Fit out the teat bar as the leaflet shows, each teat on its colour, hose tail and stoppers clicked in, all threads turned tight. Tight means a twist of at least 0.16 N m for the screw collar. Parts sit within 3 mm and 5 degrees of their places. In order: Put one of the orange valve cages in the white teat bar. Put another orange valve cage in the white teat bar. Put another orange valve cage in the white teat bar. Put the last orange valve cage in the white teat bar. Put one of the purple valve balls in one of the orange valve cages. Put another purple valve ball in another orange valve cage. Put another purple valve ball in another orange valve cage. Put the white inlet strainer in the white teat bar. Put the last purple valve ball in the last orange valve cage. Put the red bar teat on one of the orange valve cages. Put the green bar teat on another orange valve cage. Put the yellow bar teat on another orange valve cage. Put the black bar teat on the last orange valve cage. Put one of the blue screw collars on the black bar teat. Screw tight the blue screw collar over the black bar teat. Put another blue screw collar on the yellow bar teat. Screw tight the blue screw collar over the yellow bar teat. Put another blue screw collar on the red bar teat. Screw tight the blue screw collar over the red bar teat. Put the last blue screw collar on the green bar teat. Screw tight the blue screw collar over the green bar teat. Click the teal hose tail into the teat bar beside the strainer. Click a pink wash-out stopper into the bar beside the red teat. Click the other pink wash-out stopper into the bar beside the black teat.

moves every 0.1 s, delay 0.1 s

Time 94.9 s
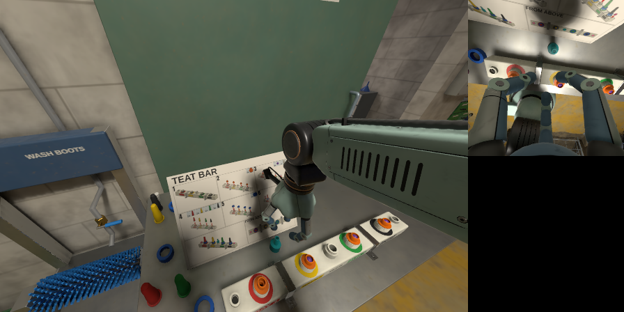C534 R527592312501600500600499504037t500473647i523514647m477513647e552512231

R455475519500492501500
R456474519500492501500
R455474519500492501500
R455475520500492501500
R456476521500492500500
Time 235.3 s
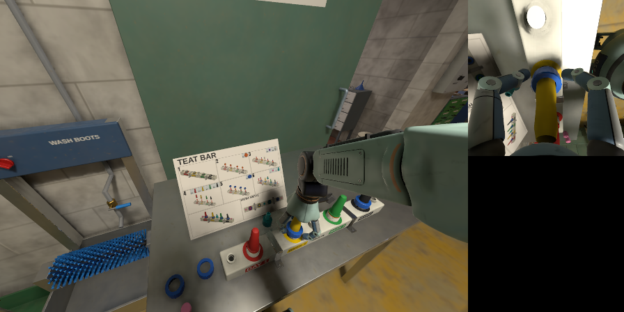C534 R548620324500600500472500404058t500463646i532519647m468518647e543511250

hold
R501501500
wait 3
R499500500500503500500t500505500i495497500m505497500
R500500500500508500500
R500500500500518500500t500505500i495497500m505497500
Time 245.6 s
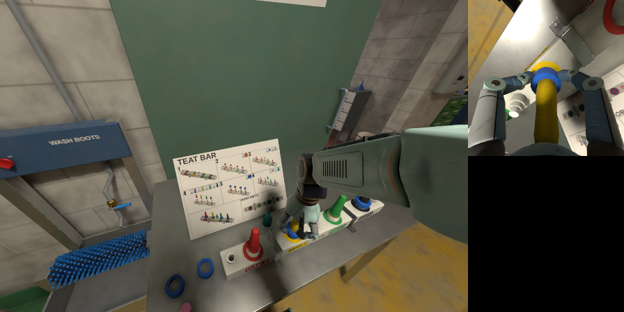C534 R548621324500600500471501596044t500470646i527513646m474515646e543512251

R500500501501560500500
R500500500501559500500
R500500500501559500500
R500500501500559500500
R500500501500559500500
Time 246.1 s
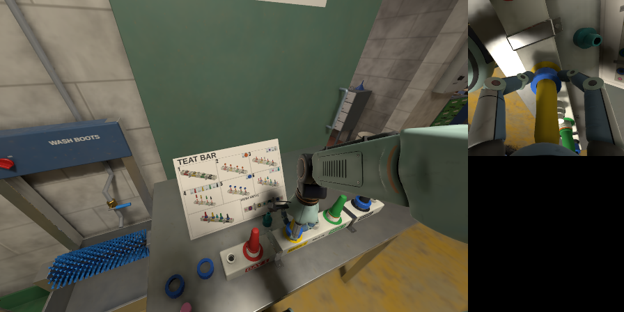C534 R548621324500600499572500569044t500470646i526514646m473515646e543512251

R501500500501560500500
R501500500501560500500
R500500500501560500500
R500500500500559500500
R500500500500559500500
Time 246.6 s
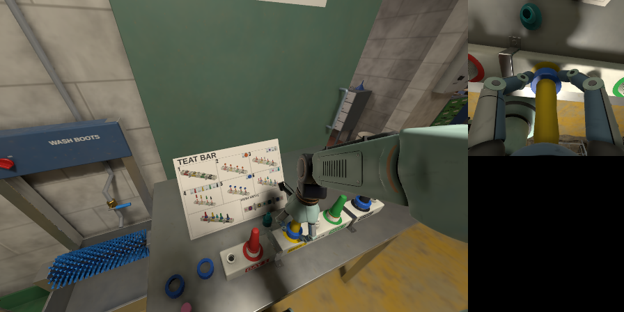C534 R548621324500600500597500476044t500470646i526514646m473515646e543512251

R500500500500560500500
R500500500501559500500
R500500500500557500500
R500499500500548500500m527486486
R500499500500535499500
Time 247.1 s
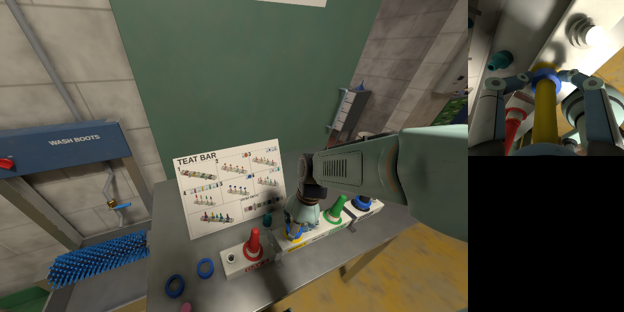C534 R548621324499600500528500404044t500471646i526514646m473515646e543512251

R500500500500519499500
R500499500500506500500
hold
hold
hold
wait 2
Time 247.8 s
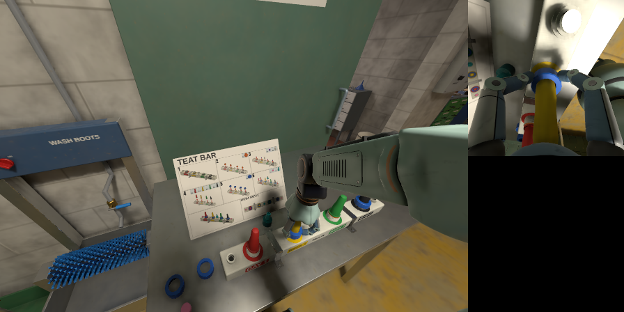C534 R548621324500600500512500401044t500471646i526514647m474515646e543512251

hold
R500498500500498500500t500510497i485493495m515492495
R500498500500496500500t500499500i499500500m501500500
R500499500500493500500t500498500i502501500m498501500
R500499500500487500500t500496500i503502500m497502500
R500500500500472500500t500496500i503501500m497502500
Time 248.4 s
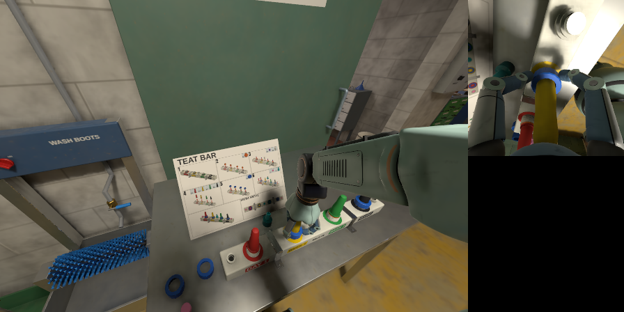C534 R548621324500600500528500404051t500467646i529516647m470517647e543512250

R500500500500457500500t500498500
R500500499500447500500t500498500i503502500
R500500499500442500500m499501500
R500500500500440500500t500498501
R500500500499440499500
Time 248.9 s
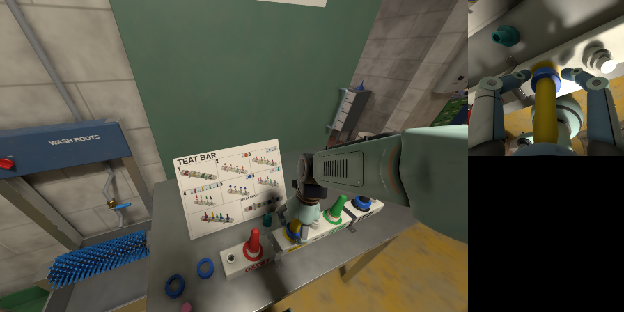C534 R548621324500600500597500474057t500464647i533518647m468518647e543512250

R500500500499442499500
R500500500500441500500
R500500500500440501500
R500500500499441500500
R500500500499441500500
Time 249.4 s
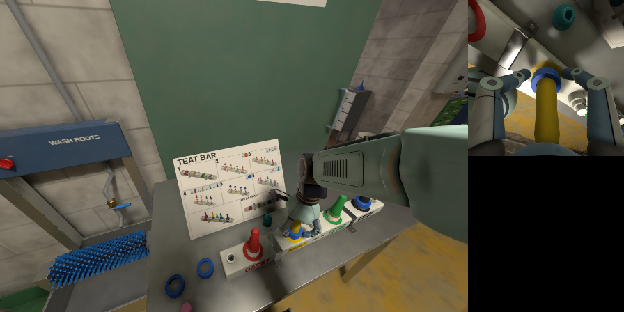C534 R548621324500600500574500567058t500463647i533518647m468518647e543512250

R500500500500442500500
R500500500500450500500
R500500500500460500500
R500500500500478500500
hold
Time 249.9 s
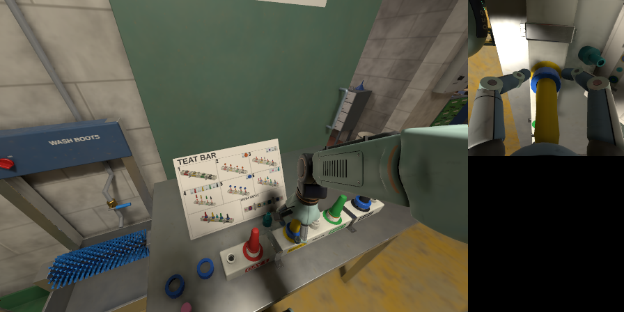C534 R548621324500600500503500600058t500463647i533518647m468518647e543512250

R500500500
hold
hold
hold
R500501500
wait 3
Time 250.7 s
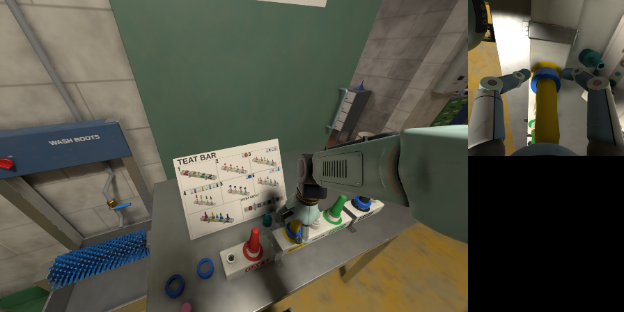C534 R548621324500600500503500600058t500463647i533518647m468518647e543512250

R500500500500502500500t500506500i494497500m504497500
R500500500500507500500
R500500500500519500500t500506500i494497500m504498500
R500500500500531500500t500501499i494497499m505498500
R500500500500543500500t500505499i494497498m505497499
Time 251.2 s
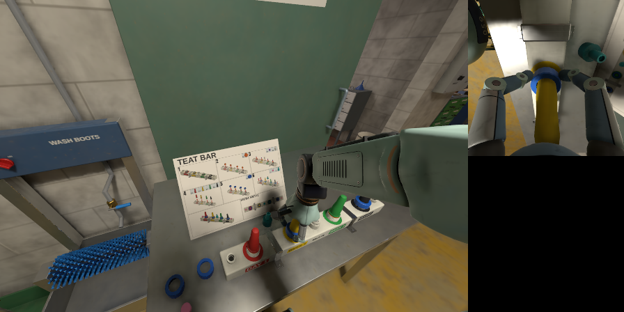C534 R548621324500600500537500593048t500468647i528515647m472516647e543512250

R500500500500553500500t500513495i483492493m515491494
R500500500500559500500t500521492i474487487m524485488
R500500500501560500500t500523491i471485485m527484486
R500500500501560500500t500522491m526484486
R501500500501559500500
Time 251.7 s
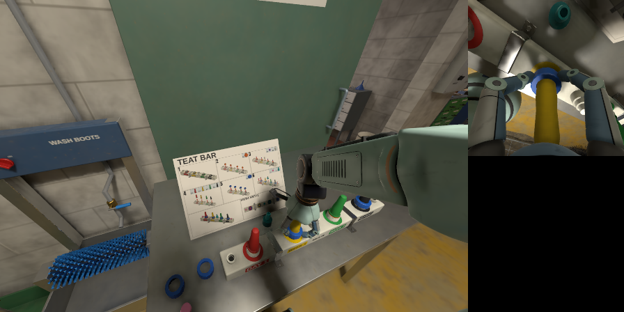C534 R548622324500600500599500510044t500471646i527514646m474516646e543512251

R501500500500549500500t500521491i471486485
R500499500500538500500
R500499500500534500500
R501500500501532500500
R500500500501532500500
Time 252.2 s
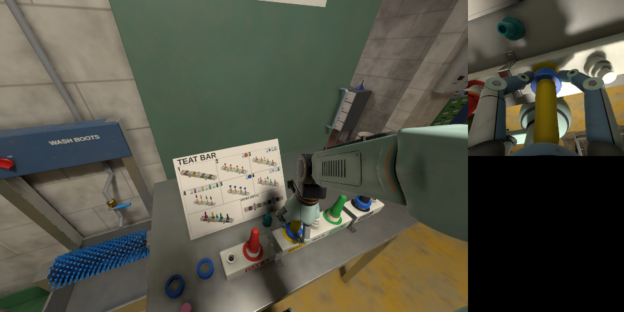C534 R548622324500600500586500448044t500471646i526514646m473515646e543512251

R500499500500532500500
R500499500500532500500
R500500500500532500500
R500499500500532500500
R500499500500532500500
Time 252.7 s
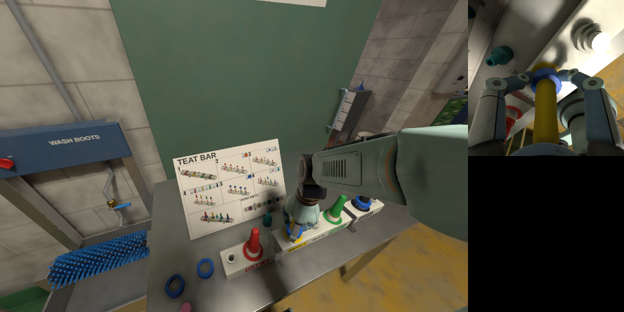C534 R548622324500600500541500409044t500471646i527513646m475517646e543512251

R500500500500527499500i470489485m524482486
R501499500500520499500
R501499500500512500500
R500500500500494500500i467493485m521478487
hold
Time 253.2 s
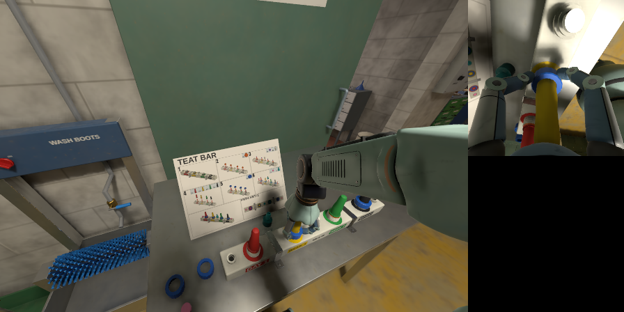C534 R548622324500600500521500402044t500471646i528512646m476518646e543512251

Ri467493485m520477487
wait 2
Rt500512496i482494494m513488494
Rt500501500i498499500m501499500
R500499500t500498500i501501500m499501500
Rt500496500i503502500m497501500
Rt500491500i507506500m492503500
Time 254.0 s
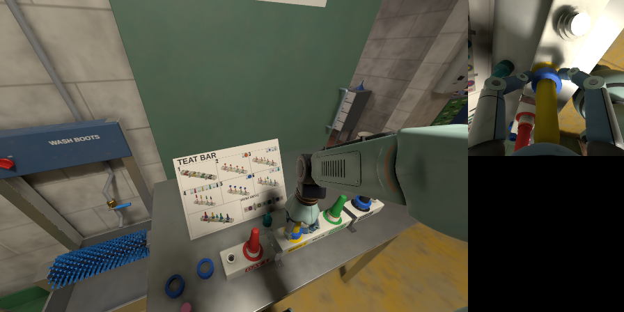C534 R548622324500600500521500402051t500467646i531514647m473519646e543512251

Rt500489500i509508499m489504500
Rt500492500i506506499m492502500
Ri502503500
hold
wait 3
R500497500
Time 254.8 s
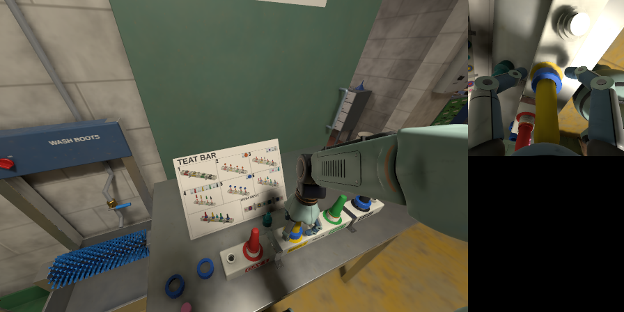C534 R548622324500600500521500402069t500458646i537521647m463522646e543512251

R500491500
R500482500
R500471500
R500460499
R499453499
